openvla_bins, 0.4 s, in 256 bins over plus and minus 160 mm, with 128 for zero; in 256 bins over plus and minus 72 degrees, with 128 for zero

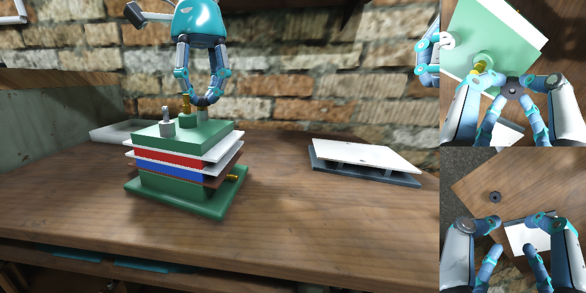R 265 -74 177, 0 93 38, -13 -37 92, 43, tips 0 -29 123, 29 0 123, 0 28 123, -28 0 123. L -31 -87 286, 0 93 37, -85 -19 48, 27, tips 0 20 122, 20 0 123, 0 -21 123, -20 0 123. Base. Head 10 22. Camera 170, 0 -93 -37

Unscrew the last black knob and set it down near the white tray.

128 128 128 128 128 128 88 128 128 128 128 128 128 128 128 128 128 128 128 128 121 126 128 211 161 97 128 136 129 136 128 128 128 119 129 120 128 128 128 128 128 128 128
